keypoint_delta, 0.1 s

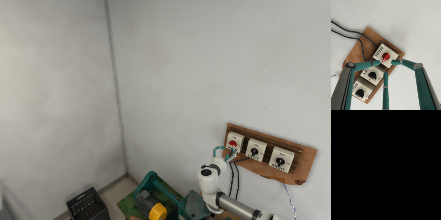R 365 541 722, 63 6 78, -3 -99 10, 39, tips 0 -26 199, 22 13 200, -23 13 200. Base. Camera 1983, 0 36 93, 100 0 0

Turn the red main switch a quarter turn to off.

R504509520511482494513491484t500501501i500500500m500500500 B500500500
